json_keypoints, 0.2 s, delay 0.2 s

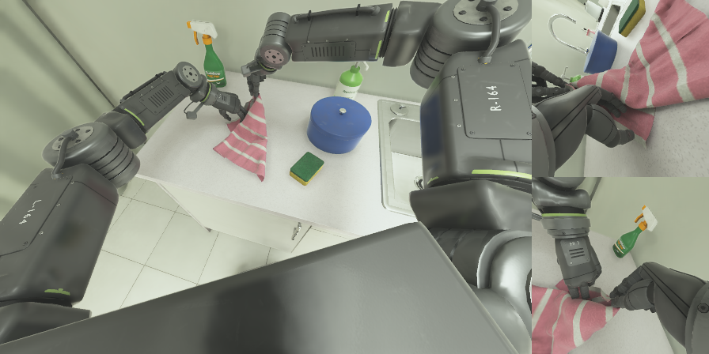R 634 -121 1041, 3 1 -100, 97 24 3, 0, tips 12 34 106, 20 42 105, 5 44 106, -9 36 47, -18 35 43. L 644 -47 945, 32 -16 -93, 34 94 -5, 31, tips 13 -18 105, 20 -61 106, 5 -62 105, -8 -34 55, -18 -33 50. Camera 121 -19 1390, 50 -14 -86, -26 -97 0
{"right": {"points": [629.7, -122.0, 1160.9, 623.9, -123.4, 1040.6, 643.3, -118.5, 1041.3], "thumb": [11.5, 33.9, 105.6], "index": [20.5, 41.7, 105.4], "middle": [5.4, 43.8, 106.3], "ring": [-8.9, 35.7, 47.1], "little": [-18.3, 34.7, 42.8]}, "left": {"points": [606.0, -27.6, 1057.1, 653.0, -22.9, 943.9, 635.5, -71.2, 946.3], "thumb": [13.0, -17.5, 104.6], "index": [20.2, -61.4, 105.6], "middle": [5.3, -61.7, 105.4], "ring": [-8.1, -34.4, 54.9], "little": [-17.8, -32.8, 49.9]}}

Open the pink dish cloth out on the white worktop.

{"right": {"points": [629.8, -121.8, 1160.9, 623.9, -123.3, 1040.6, 643.3, -118.4, 1041.3], "thumb": [14.1, 50.7, 99.8], "index": [18.2, 34.6, 102.7], "middle": [4.7, 36.0, 102.4], "ring": [-9.1, 35.8, 46.9], "little": [-17.7, 33.9, 43.4]}, "left": {"points": [605.6, -28.0, 1041.5, 653.2, -23.1, 928.4, 635.3, -72.6, 931.0], "thumb": [13.0, -16.7, 104.6], "index": [20.2, -62.1, 105.5], "middle": [5.4, -62.7, 105.4], "ring": [-8.1, -33.9, 55.3], "little": [-17.6, -32.8, 50.2]}}
